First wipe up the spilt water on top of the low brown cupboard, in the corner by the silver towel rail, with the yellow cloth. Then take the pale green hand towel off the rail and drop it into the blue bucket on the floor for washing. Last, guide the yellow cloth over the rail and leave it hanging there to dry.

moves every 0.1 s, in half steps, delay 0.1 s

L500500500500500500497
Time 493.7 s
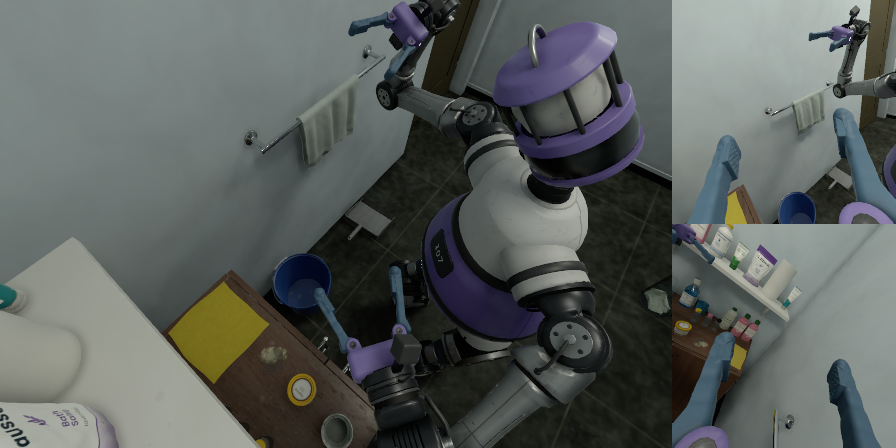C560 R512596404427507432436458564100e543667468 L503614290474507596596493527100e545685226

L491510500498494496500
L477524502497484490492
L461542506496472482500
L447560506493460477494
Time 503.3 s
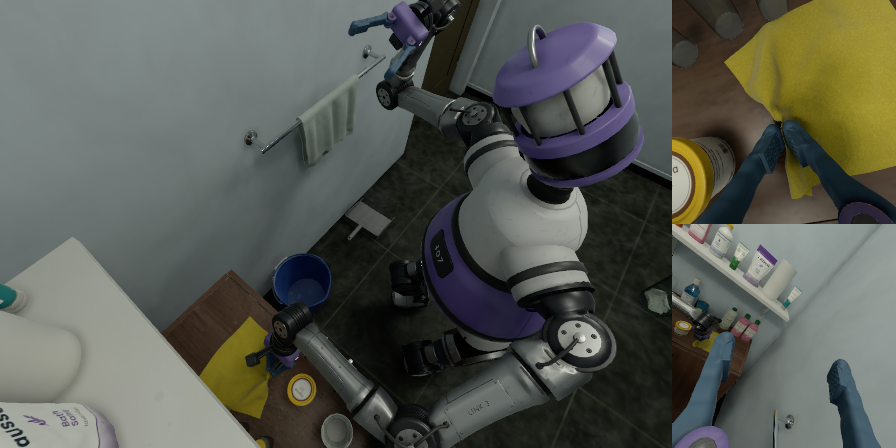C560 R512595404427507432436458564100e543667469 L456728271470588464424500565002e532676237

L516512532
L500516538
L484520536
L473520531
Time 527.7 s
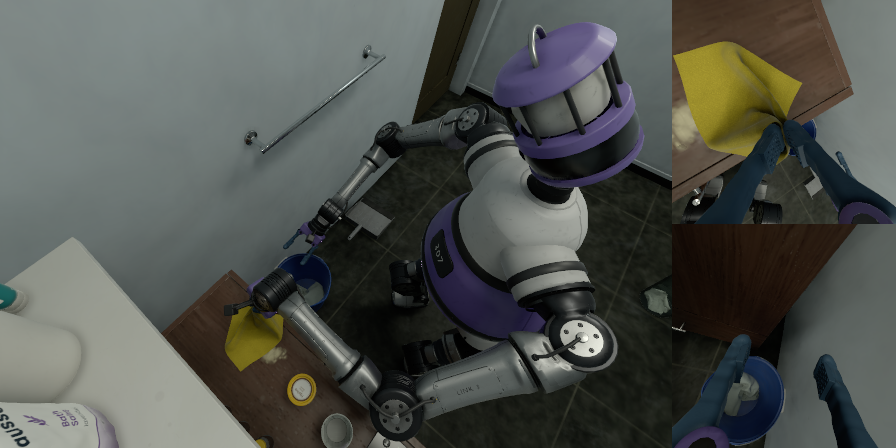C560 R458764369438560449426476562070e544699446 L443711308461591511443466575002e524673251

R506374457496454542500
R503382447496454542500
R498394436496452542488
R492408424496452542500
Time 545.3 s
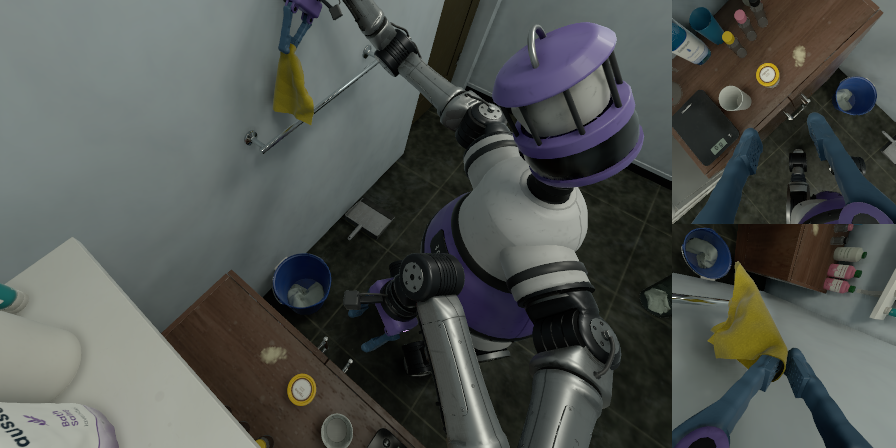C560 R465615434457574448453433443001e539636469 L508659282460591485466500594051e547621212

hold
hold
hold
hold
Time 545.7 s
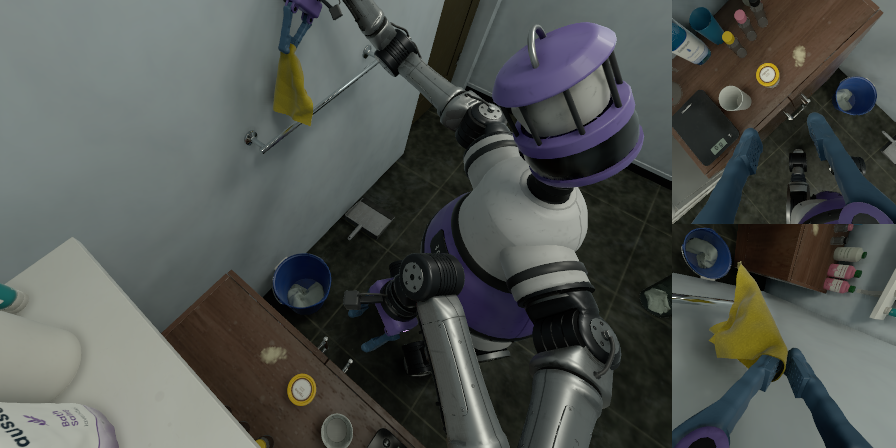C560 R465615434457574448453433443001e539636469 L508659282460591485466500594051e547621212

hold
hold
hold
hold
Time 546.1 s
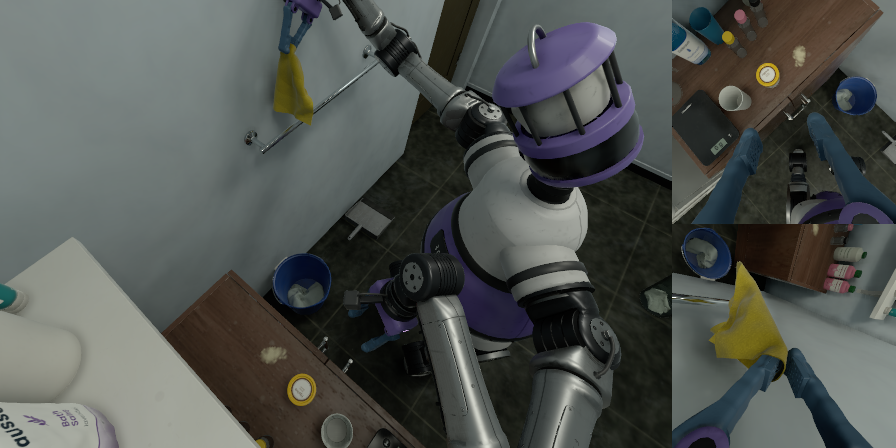C560 R465615434457574448453433443001e539636469 L508659282460591485466500594051e547621212

hold
hold
hold
hold
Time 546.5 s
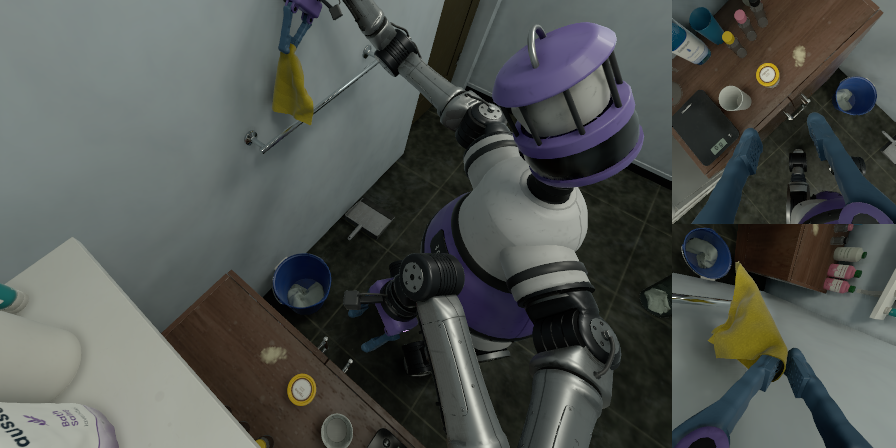C560 R465615434457574448453433443001e539636469 L508659282460591485466500594051e547621212

hold
hold
hold
hold
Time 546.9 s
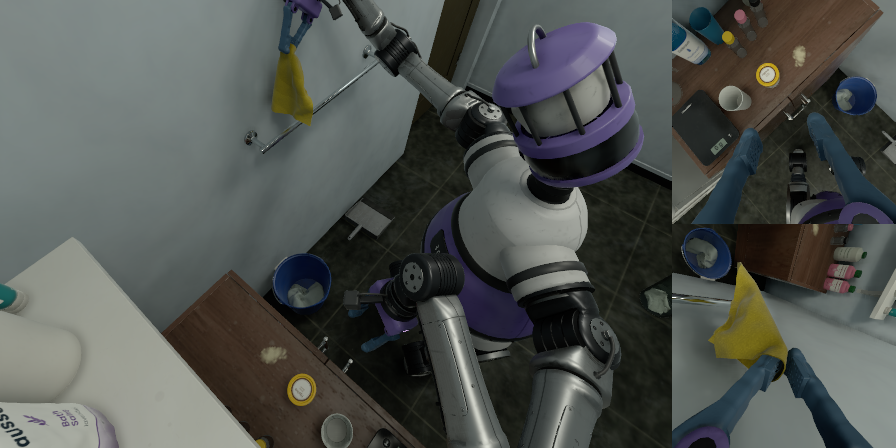C560 R465615434457574448453433443001e539636469 L508659282460591485466500594051e547621212

hold
hold
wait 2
L483498511512502497500
L465496524524504495500
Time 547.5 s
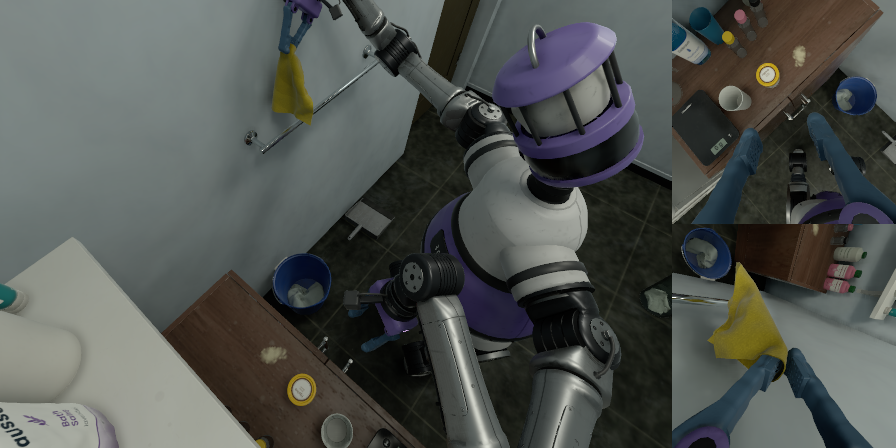C560 R465615434457574448453433443001e539636469 L508659282460591485466500594051e547621212

L446496535535508494500
L431494545546510493500
L421492552554510492500
L414490557556510493500
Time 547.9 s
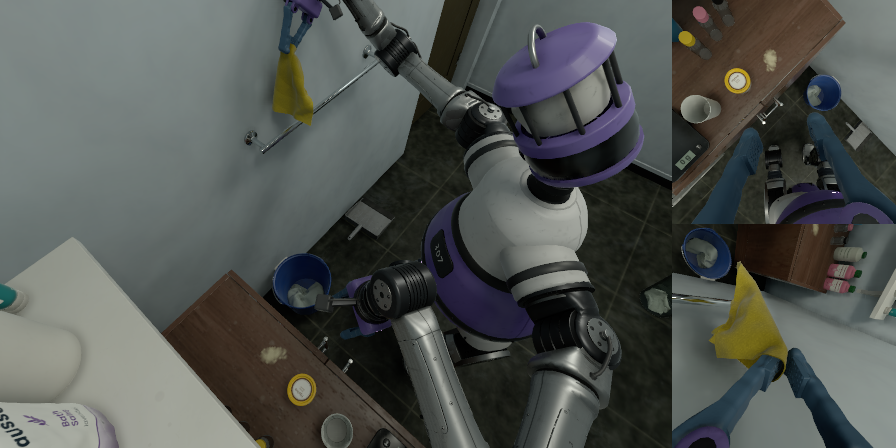C560 R465615434457574448453433443001e539636469 L497657289465593511470477593051e546627211

L413488558559512494500
L413488558559512494500
L413488555558512492500
L415486554558510492500
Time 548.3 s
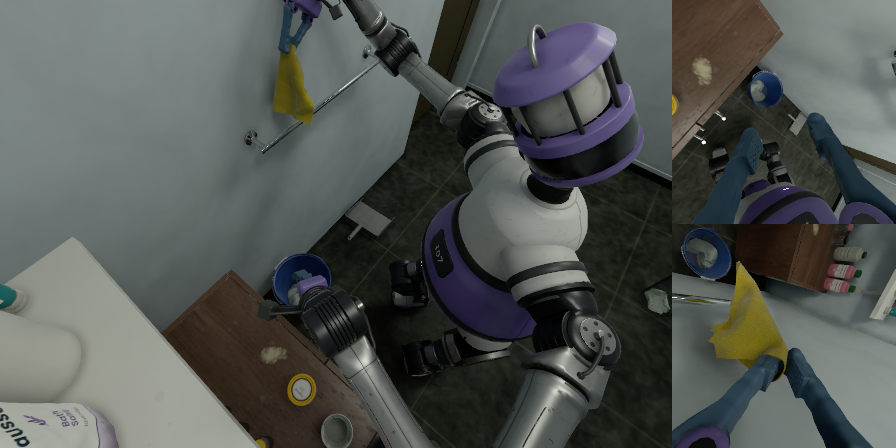C560 R465615434457574448453433443001e539636469 L478655301473581553475442577051e540637214

L422488551555508493500
L434490543547508495500
L453492532534506497500
L470494521521504498500
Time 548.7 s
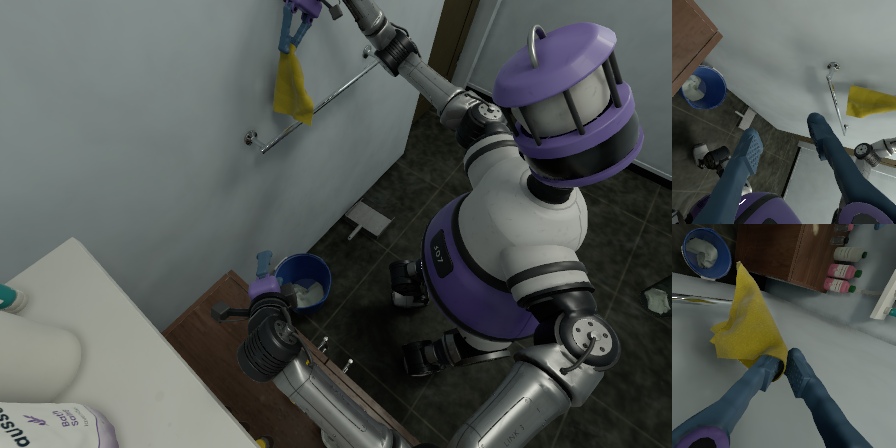C560 R465615434457574448453433443001e538636469 L460652312483555582475417550051e532649224

L485496510511502499500
hold
L500500500
hold
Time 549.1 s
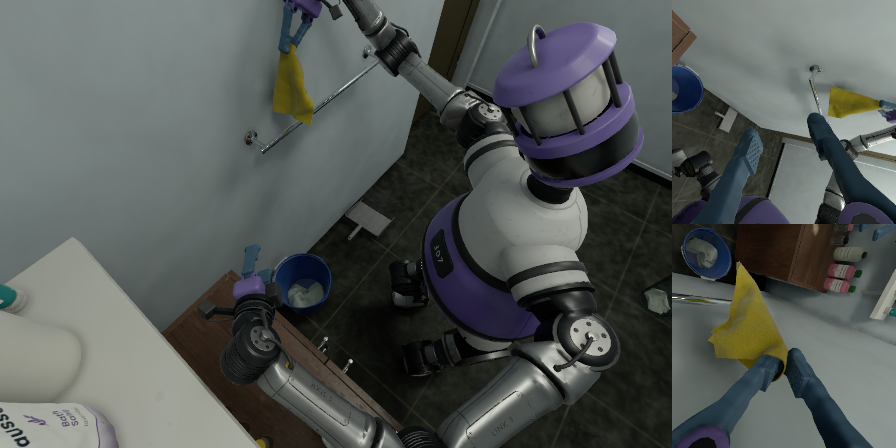C560 R465615434457574448453433443001e539636469 L456651315485547587475413542051e530652228

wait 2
L500500500
hold
R500506500
R500524500
R498540501
R498550501
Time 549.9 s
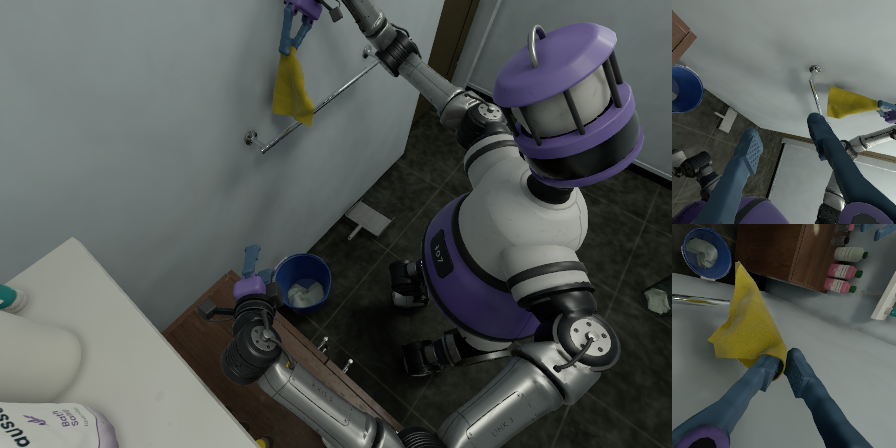C560 R465617434457574448453433443001e540637470 L456651315485547587475413542051e530652228

R501552502
R505550506
R512546516496500502500
R521538530494500505500
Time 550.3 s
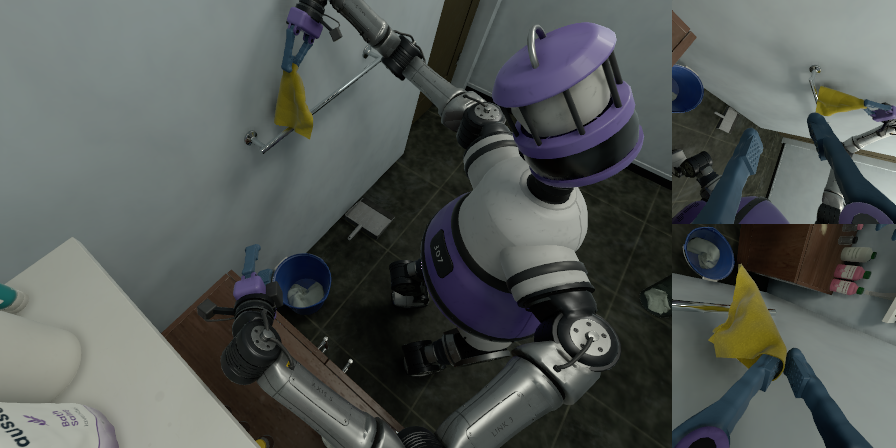C560 R465628435457574449453433443001e545643474 L456651315485547587475413542051e530652228

R530530539494500505500
R534526543492500506500
R534528542492500506500
R533532540495500504500
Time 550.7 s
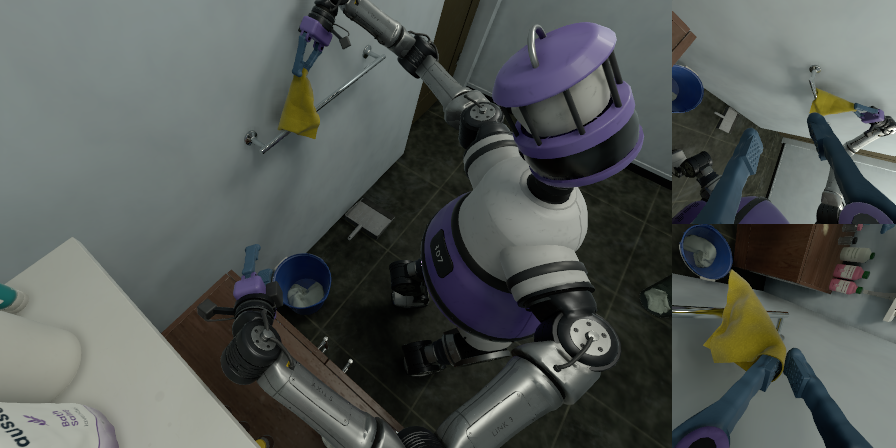C560 R471636443454569445456428447001e561645481 L456651315485547587475413542051e530652228

R530536539
R527540538
R526546534
R522548527501500497500
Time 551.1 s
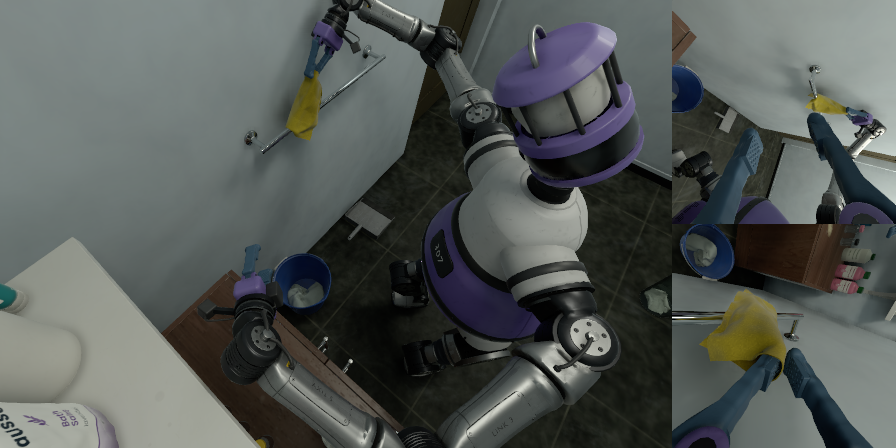C560 R478644452452567443457426448001e577641485 L456651315485547587475413542051e530652228

R519548522505500496500
R515548517507500492500
R511546514511500490500
R509548514511500490500
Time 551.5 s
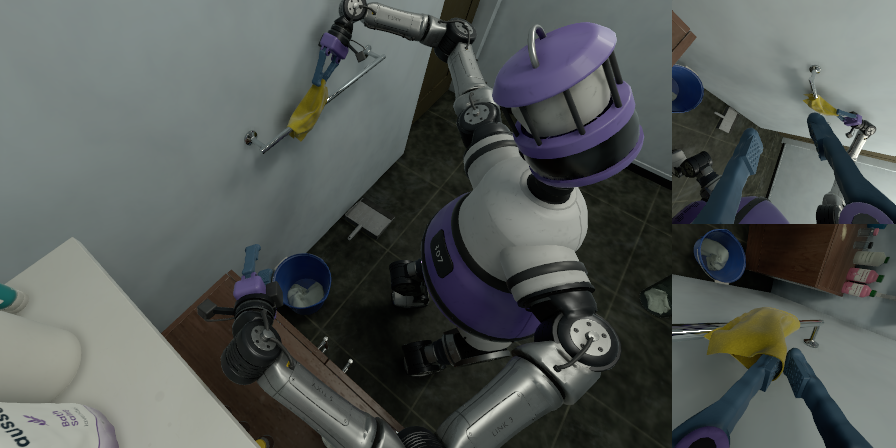C560 R482655457454570445455429446001e584636485 L456651315485547587475413542051e530652228

R508548512511500490500
R508542512510500493500
R506534508508500494500
R504518505505500496500
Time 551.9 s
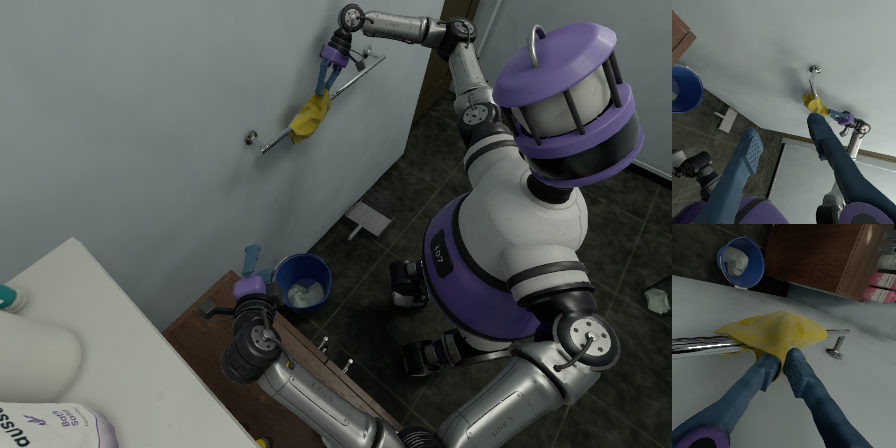C560 R484665460459577451451436441001e585636485 L456651315485547587475413542051e530652228

hold
hold
hold
hold
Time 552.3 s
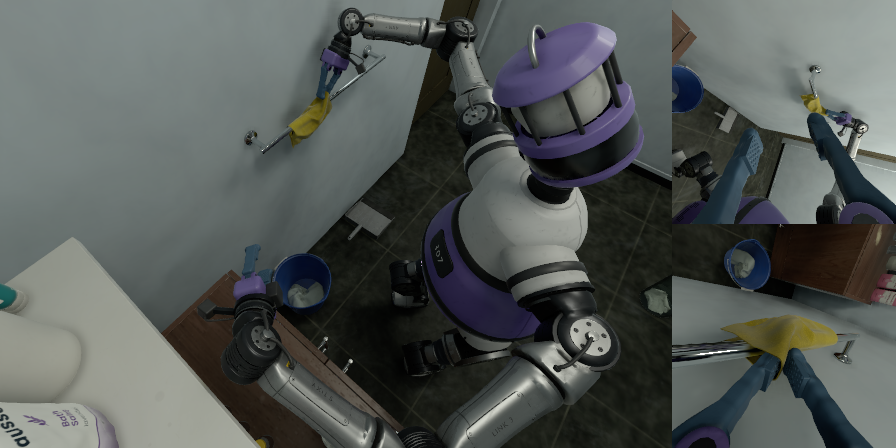C560 R484667460461579453449438440001e585635485 L456651315485547587475413542051e530652228

hold
hold
hold
hold
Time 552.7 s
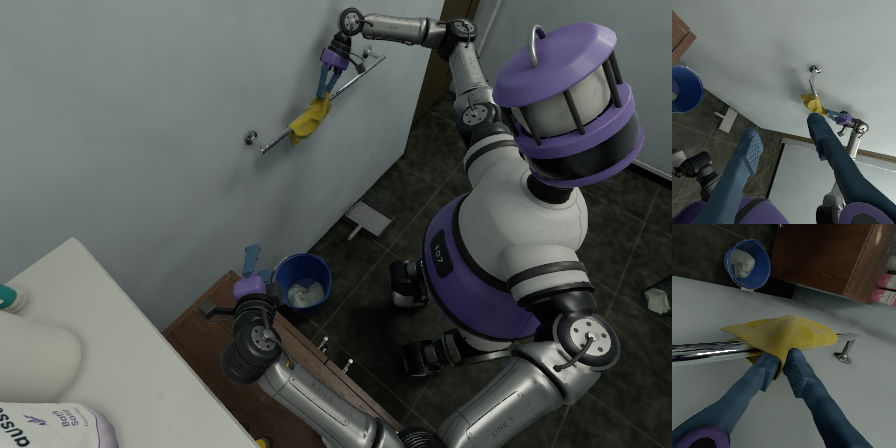C560 R484667460461579453449438440001e585636485 L456651315485547587475413542051e530652228

hold
hold
hold
hold
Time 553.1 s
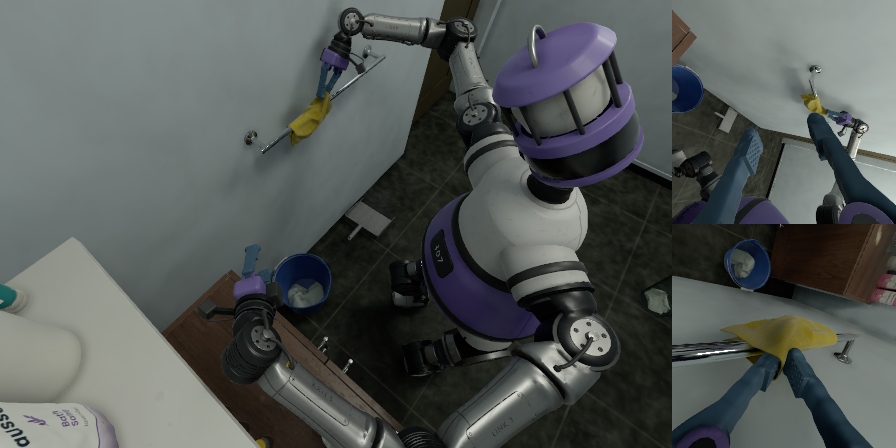C560 R484667460461579453449438440001e585636485 L456651315485547587475413542051e530652228

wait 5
R500498500500500500513
R500496500500500500525
R500494500
R500494500500500500528
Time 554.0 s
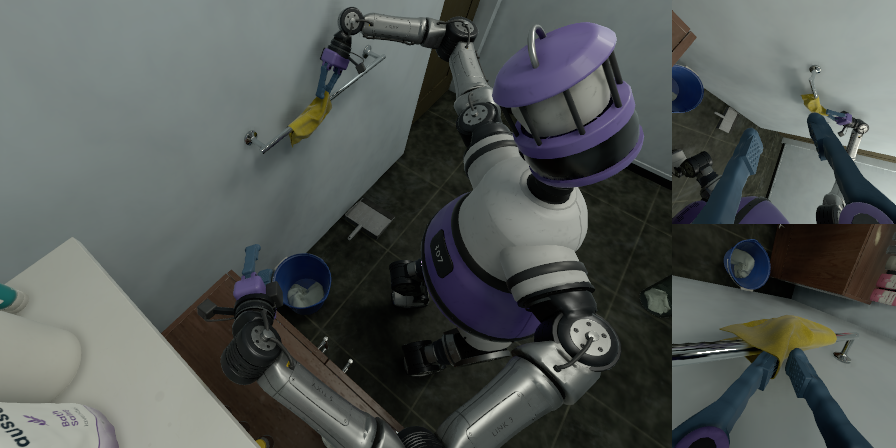C560 R484667460461579453449438440016e585636485 L456651315485547587475413542051e530652228

R502494504
R506494508
R514494515504500498500
R520496523508500494500
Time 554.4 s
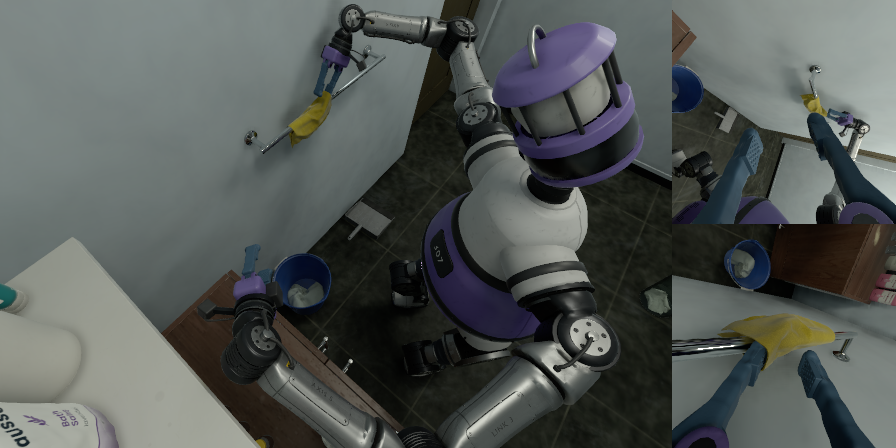C560 R485665461461579453449439439034e586635485 L456651315485547587475413542051e530652228

R525498528510500493500
R526500532507500492500
R528496531507498492500
R527490527509500491505
